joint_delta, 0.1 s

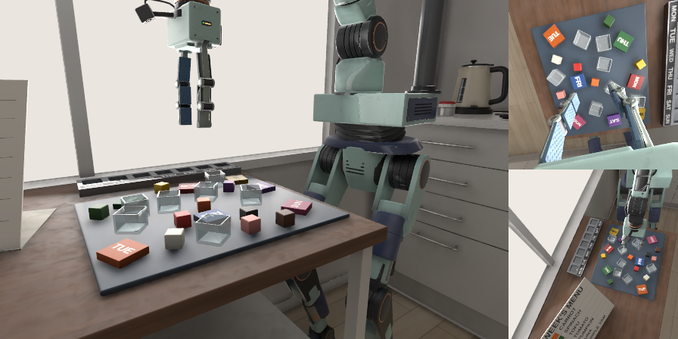R joints 0 32 -5 97 4 48 -3, 553 -37 201, 4 0 -100, -7 -100 0, 63. Torso joints 371. Base. Camera 868 475 235, -66 -72 -23, -74 68 0

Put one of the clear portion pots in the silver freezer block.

R523573499442511466492499 B500500500
